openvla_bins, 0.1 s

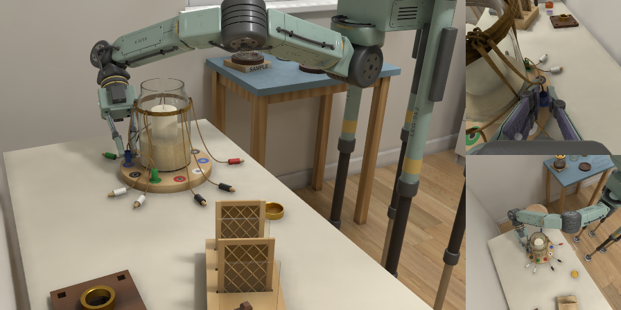R -234 -15 1067, 25 89 -38, -95 15 -29, 12. Base. Camera 522, 2 -90 -44

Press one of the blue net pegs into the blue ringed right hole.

128 130 128 127 126 127 14 128 128 128
